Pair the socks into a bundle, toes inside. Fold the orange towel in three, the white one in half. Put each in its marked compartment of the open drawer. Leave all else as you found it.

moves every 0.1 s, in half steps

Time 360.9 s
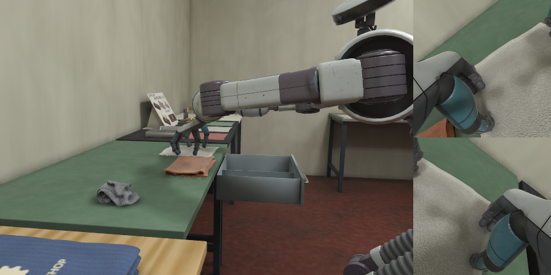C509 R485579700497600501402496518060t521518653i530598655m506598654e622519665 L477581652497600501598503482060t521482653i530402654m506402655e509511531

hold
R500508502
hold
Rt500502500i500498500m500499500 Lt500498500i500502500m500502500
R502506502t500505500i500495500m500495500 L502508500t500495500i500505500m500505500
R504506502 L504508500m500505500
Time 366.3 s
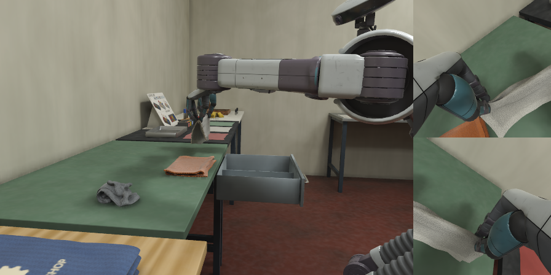C509 R497539698496600501402496518000t521544654i530563655m506563654e636502672 L490540650497600501598503482000t522456654i530436655m507437656e506490529

hold
hold
hold
hold
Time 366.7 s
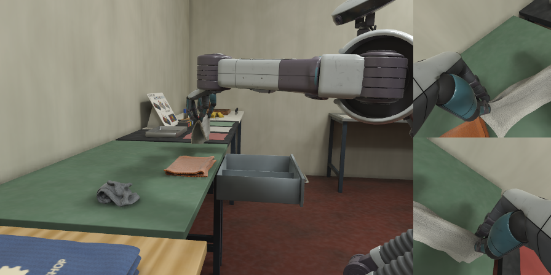C509 R497539698496600501402496518000t521544654i530563655m506563654e636502672 L490540650497600501598503482000t522456654i530436655m507437656e506490529

hold
hold
hold
hold
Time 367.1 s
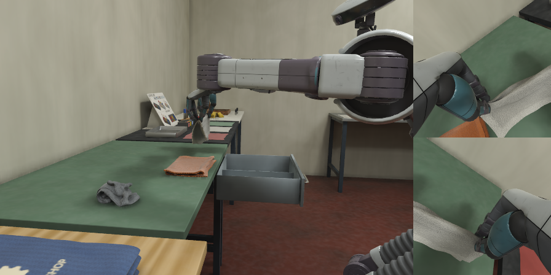C509 R497539698496600501402496518000t521544654i530563655m506563654e636502672 L490540650497600501598503482000t522456654i530436655m507437656e506490529

hold
hold
hold
hold
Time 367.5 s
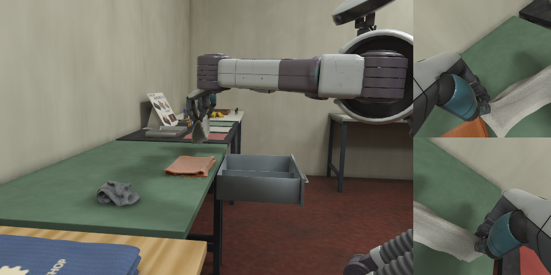C509 R497539698496600501402496518000t521544654i530563655m506563654e636502672 L490540650497600501598503482000t522456654i530436655m507437656e506490529

hold
hold
hold
hold
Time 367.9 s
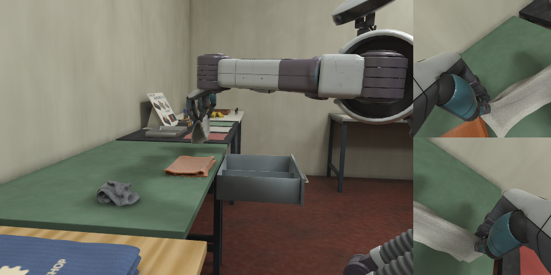C509 R497539698496600501402496518000t521544654i530563655m506563654e636502672 L490540650497600501598503482000t522456654i530436655m507437656e506490529

hold
hold
hold
hold
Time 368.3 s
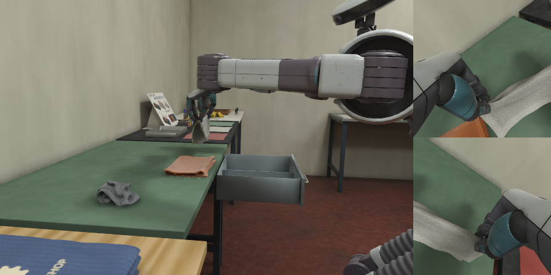C509 R497539698496600501402496518000t521544654i530563655m506563654e636502672 L490540650497600501598503482000t522456654i530436655m507437656e506490529

hold
hold
hold
hold
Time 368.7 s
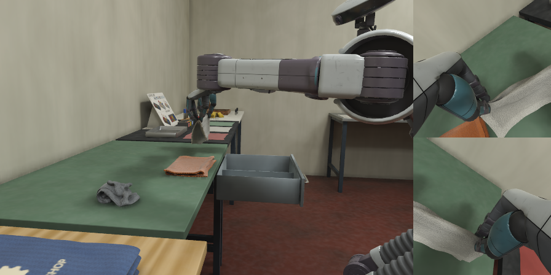C509 R497539698496600501402496518000t521544654i530563655m506563654e636502672 L490540650497600501598503482000t522456654i530436655m507437656e506490529

hold
hold
R502500478 L502500478
R505500454 L505500452
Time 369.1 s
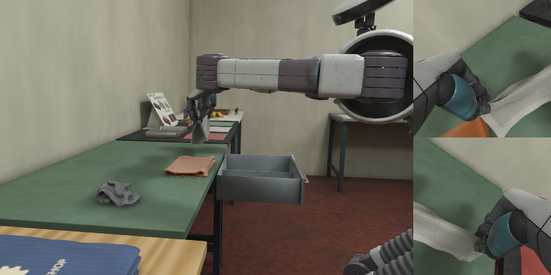C509 R498539696496600500402496518000t521544654i530563655m506563654e637502672 L490540647497600500598503482000t522456654i530436655m507437656e506490527

R508498426500500498500 L508500424
R508496408 L510498408500500498500e460498419
R508496396500498498500 L512498396e458496407
R510498392e514494502 L512498392e460498403
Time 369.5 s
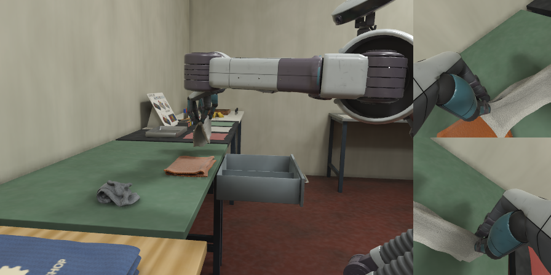C509 R500539676497600501402497517000t521544654i530563655m506563654e641502673 L492540628496600502598504482000t522456654i530436655m507437656e497490511

R510500392e510494502 L514502390e466504405
R510498392498500498500 L512498392498498496500e472504407
R510500390 L512500390e476504405
R510498390 L510498390e480500404
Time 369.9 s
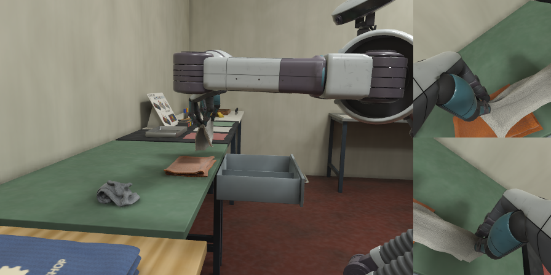C509 R502539654498600501402497518000t521544654i530563655m506563654e642502673 L495540605497600502598503482000t522456654i530436655m507437656e491491491

R510498390 L512500390e484498402
R510500390498498498500 L514500390496500496500
R510500390 L514500390
R508502392498500496500 L510502392
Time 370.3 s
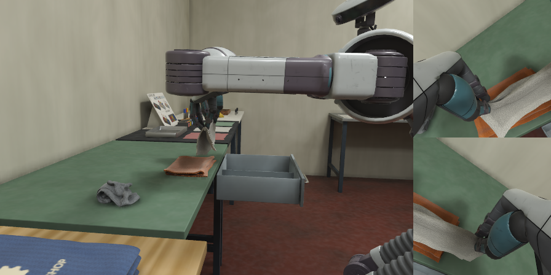C509 R505539631498600501401498517000t521544654i530563655m506563654e638502673 L498540583498600501598502482000t522456654i530436655m507437656e489492470

R498510398 L500512398e502502402
R486522412 L488522412498500496500
R467540445 L467538445
R450552481e454520485 L450554479
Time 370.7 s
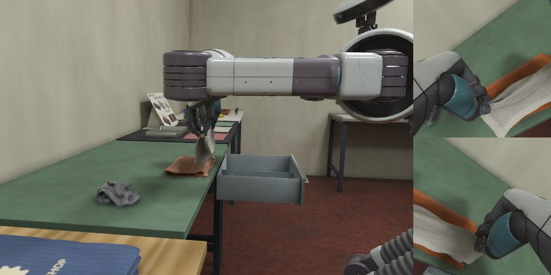C509 R501544615500600500402500518000t521544654i530563655m506563654e629504670 L494545567500600501598500482000t522456654i530436655m507437656e489494451

R444560505e458520485 L442560503
R444560513e464524485 L444560511
R444556513e464526483 L444554511
R446556511 L444554509
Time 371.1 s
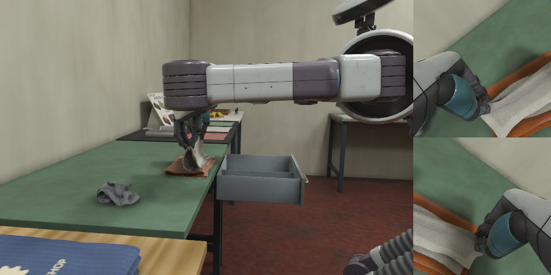C509 R489556618500600500402500517000t521544654i530563655m506563654e620509666 L482557569501600500598499482000t522456654i530436655m507437656e490500449

R446558511 L444556509e502522502
R444558511 L444558511e502522504
R444556513 L444556511e502522504
R448556511 L446556509e500520506
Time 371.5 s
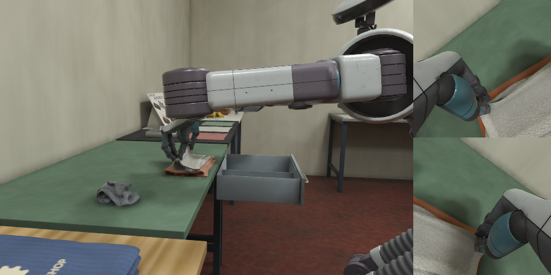C509 R477568619501600500402501517000t521544654i530563655m506563654e611514662 L470569571501600499598499482000t522456654i530436655m507437656e490505450

R454548511 L454546507
R464536509 L464534507
R480516506 L480518506
hold
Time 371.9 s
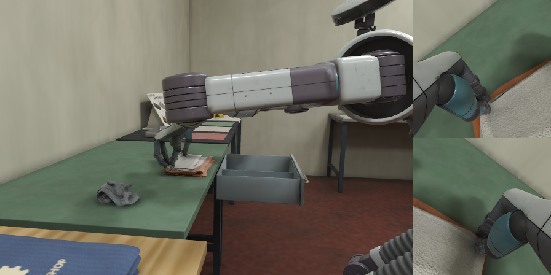C509 R471574621500600500402500517000t521544654i530563655m506563654e606518658 L464576572501600500598499482000t522456654i530437655m507437656e490508451

R502502500
hold
L498502498
hold
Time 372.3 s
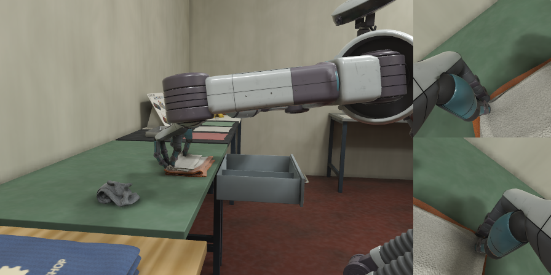C509 R471574621500600500402500517000t521544654i530563655m506563654e606519658 L464576572500600500598500482000t522456654i530437655m507437656e490508451

R498500502
L500502500
hold
R500502502
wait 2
R484496504t504531488i499481492m500494496 L484498504t503469488i499518492m500509495
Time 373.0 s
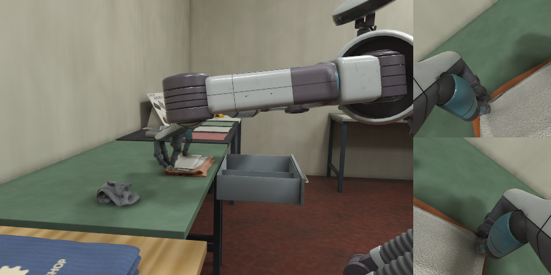C509 R471574621500600500402500517000t521544654i530563655m506563654e606519658 L464576572500600500598500482000t522456654i530437655m507437656e490508451

R468494505t502506497i500504500m499513501 L468494505t500494497i500495500m499488500
R464492507t500475500i501534502m500534502 L464492505t499523500i501467502m499466502
R470496505t501467500i500542500m500537501e476488487 L468494503t499534500i498455501m500462501
R478494504t500466500i500532499m501524499 L480494506t499537499i498470499m500475498
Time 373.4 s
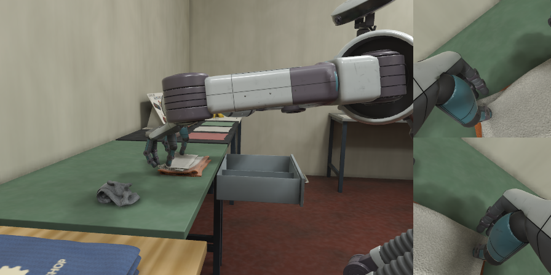C509 R465573622500600500402500517047t521525654i530592657m505593656e601518655 L457575573501600500598499482045t522474654i532409657m506407658e490507452

R486490502t500484499i500514497m500513498 L488490504t500518499i497485497m500487497
R494480502t500495499 L496480502t500505499m500495498
R500466500i500501499 L498466500t500499500
R508462498500500498500 L508460500e498478498
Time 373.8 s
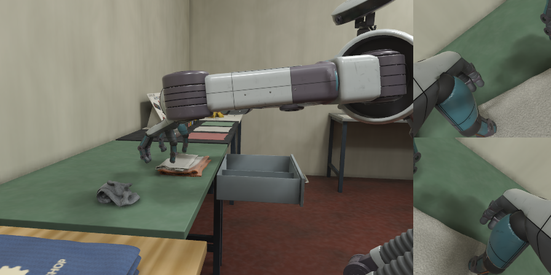C509 R463569622500600500402500517075t521510653i530606654m506606654e600515655 L456570573500600500598500482076t522491653i530394654m506394654e490506452

R516468496 L518466498500500498500e498476498
R528488495500500496500 L528484495500500496500
R536506495498500494500 L534502493498500494500i500501500
R538518495498500492500 L536514493498500492500
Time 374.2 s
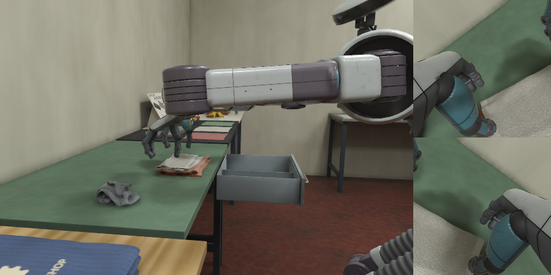C509 R469566621503600500402503517075t521510653i530606654m506606654e602514657 L461567572503600500598497482076t521490653i530394654m506394654e490503451

R530516495498500494500 L532512497498500494500
R520512496 L520508496
R508504498500500498500 L508504498500500498500
hold
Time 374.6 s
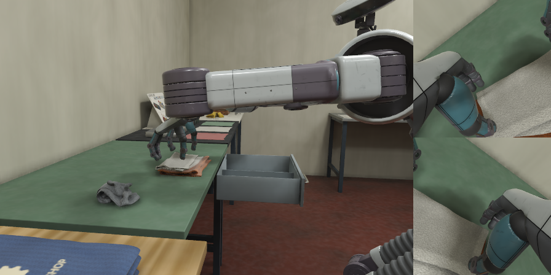C509 R473568621505600499402505518075t521510653i530606654m506606654e605515658 L466568572505600499598495482075t521490653i530395654m506394654e490504451

hold
L500500500
hold
hold
hold
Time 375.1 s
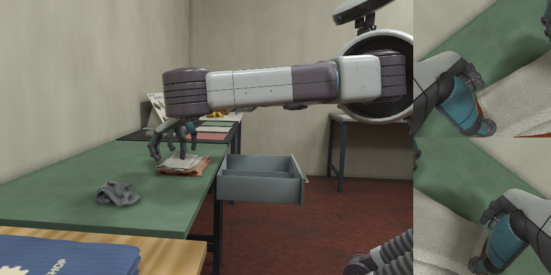C509 R473568621505600499402505517075t521510653i530606654m506606654e605515658 L466568572506600499598494482075t521490653i530395654m506394654e490504450

hold
R486508502 L484510504
R474520503500500498500e478502486 L470524507498500500500
R478536504e478508486 L472542507
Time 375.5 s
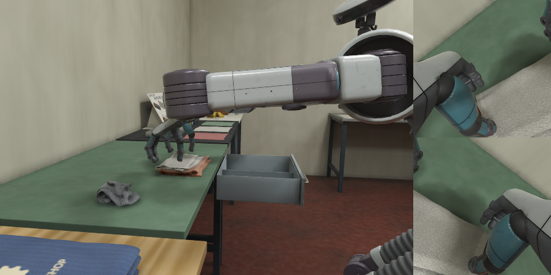C509 R470571621506600499402506517075t521510653i530606654m506606654e602515657 L462571572506600498598494482075t521490653i530395654m506394654e490505452

R488544504e492514492 L486550504
R498542502 L498546500
R502526500 L502530500
R502514500 L502516500
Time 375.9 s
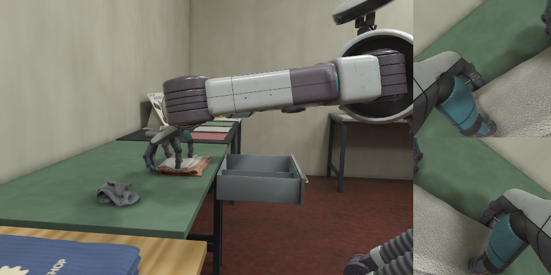C509 R469578621506600499402507517075t521510653i530606654m506606654e601518655 L461579573506600498598494482075t521490653i530395654m506394654e490509453

hold
hold
Rt500500501
Rt500503500i500498500m500498500 Lt500498500i500503500m500502500
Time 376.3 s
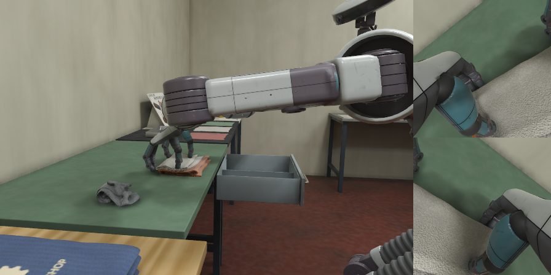C509 R469578621507600499402507517075t521510653i530606654m506606654e601518655 L461579573507600498598493482075t521490653i530395654m506394654e490509453

R502506500t500506500i500494500m500495500 L502506500t500495500i500506500m500505500
R504506500t500505500 L504506500t500495500m500505500
R506506500t500505500i500495500m500495500 L506506498t500494500i500505500m500505500
R506506500t501505500i500495500m500495500 L506506498i500505500m500505500
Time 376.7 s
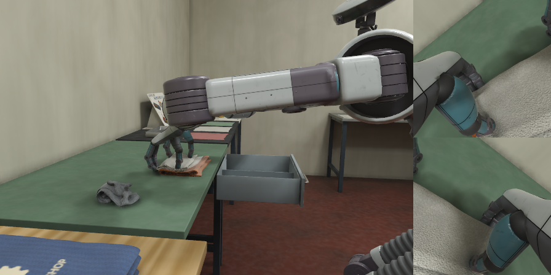C509 R470578621507600499402507517065t521514653i530599654m506600654e602518655 L462579572507600499598493482064t521486653i529401654m506400655e490510453

R506506500t500505500i500495500m500495500 L506506498t500495500i500505500m500505500
R506506500t500505500i500495500m500495500 L506506500t500495500i500504500m500505500
R506506500t500505500i500495500m500495500 L504508498t500495500i500504500m500505500
R506506500i500495500m500495500 L504508498i500504500m500505500
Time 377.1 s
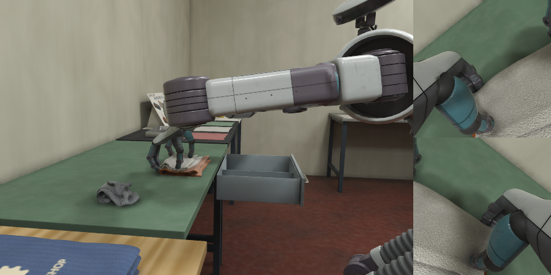C509 R472578621507600499402507517054t521519653i530593654m506594654e603518656 L463579572506600499598493483054t521481653i529407654m506407655e490510452

R506506500t500504500i500495500m500495500 L506508498t500496500i500504500m500505500
R506506500t500504500i500495500m500495500 L506508498t500496500i500504500m500505500e500498498
R506506500t500504500i500495500m500495500 L506508498t500496501i500504501m500505500e500496498
R506506500t500504500i500495500m500495500 L506506498t500496501i500504501m500505500
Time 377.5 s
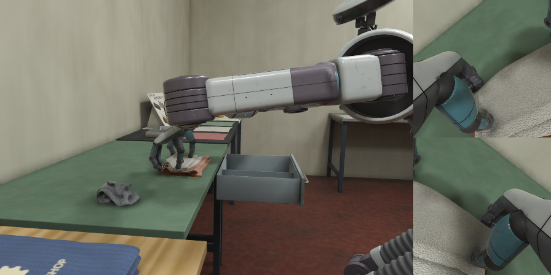C509 R473578620507600499402507517043t521523653i530587655m506587654e604518657 L465579572506600499598493482044t521477653i529411655m506413655e490509452

R506508500t500504500i500495500m500495500 L506508498t500496500i500505500m500505500
R506508500t500504500i500495500m500495500 L506508498t500495500i500507499m500505500
R506506500t500504501i500495500m500495500 L506508498t500496500i500507500m500505500
R506506500i500495500m500495500 L504508498t500496500m500505500
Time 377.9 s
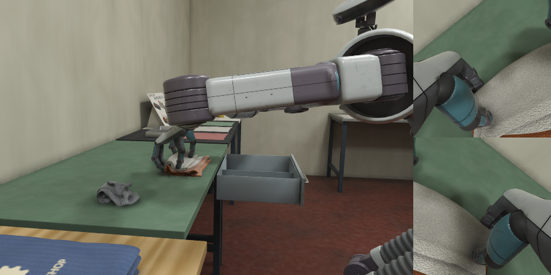C509 R474577620506600499402506517033t521528653i530581655m506581654e605518657 L466579572506600499598494482032t521471653i529418655m506419655e490509452

R506508500t500504500i500495500m500495500 L504508498t501496500i500506500m500505500
R506508500t500505500i500495500m500495500 L506510498t501496500i500508499m500506499
R508508500t500505500i500494500m500495500 L506510496t500496500i500508499m500506499
R508508500t501505500i500494500m500494500 L506508496t500496500i500507499m500506499
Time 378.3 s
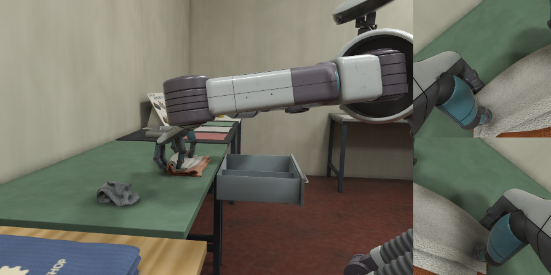C509 R475577620506600499402506517023t521533653i530576655m506576655e606518658 L467579572506600499598494482024t521469653i529424655m506424654e490509452

R506508500t500505500i500493500m500494500 L508510498t500495500i500501499m500505500
R506508498t500506500i500492499m500493499 L508510498t501500500m500505500
R508508498t500501500i500491499m500493499 L508510498m500506500
R508510500i500497499m500493499 L506510498t501493499i500506499m500503499
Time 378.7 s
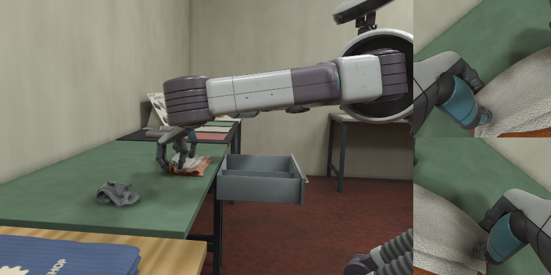C509 R476577619506600499402506517019t521532654i530571656m505571656e607519658 L469579571506600499598494482024t521469653i529423655m506428656e490509451

R508510500t502516496i499489496m501494497 L506510498t502479495i500513496m500505496
R508510500t503529492i499482493m501491495 L506510498t503468490i500520493m501509494
R508508502t504538487i499477490m501489494 L506510496t504466489i500520492m501511495
R506508502 L506510496
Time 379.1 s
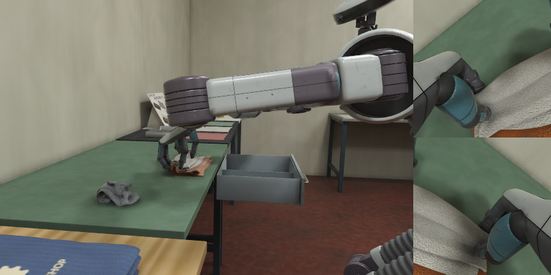C509 R478577619506600499402506517011t520537653i530567654m506570655e608519659 L470579571506600499598494482014t522463653i531429653m506429653e490510451

hold
Ri499479491m500488495 Lt503469489i498518493m500511496
Rt505534487i499478490
R502506504m501488494 L502508498t503468488i499519493
